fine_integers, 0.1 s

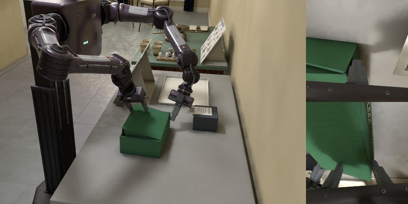R 390 -37 891, 16 46 -87, -98 -5 -20, 62. L 525 40 838, -20 -52 -83, 97 0 -24, 0. Base. Camera 911 -1202 1546, -33 84 -44, 93 37 2
38955,-3690,89078,-19780,17830,2713,6154,52543,3989,83819,19193,20609,-7968,0,0,0,0

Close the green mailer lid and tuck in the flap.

38531,-3704,88341,-20903,18178,4284,8175,52568,4047,83821,19184,20608,-7973,0,-4,0,3
